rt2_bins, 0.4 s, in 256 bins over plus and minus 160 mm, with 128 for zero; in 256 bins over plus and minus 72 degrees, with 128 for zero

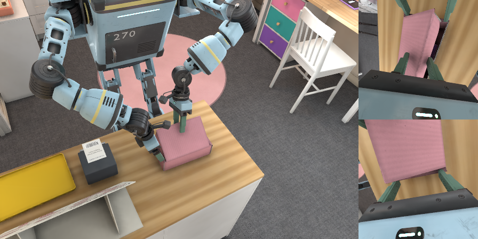R 518 -85 76, 0 32 -95, 100 0 0, 100. L 490 29 123, 40 -17 -90, -92 0 -40, 46. Base. Camera 1114 -348 1034, -55 33 -77, 44 90 7

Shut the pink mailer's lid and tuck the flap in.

0 128 128 128 128 128 128 23 131 128 122 128 126 127 148 128 128 128
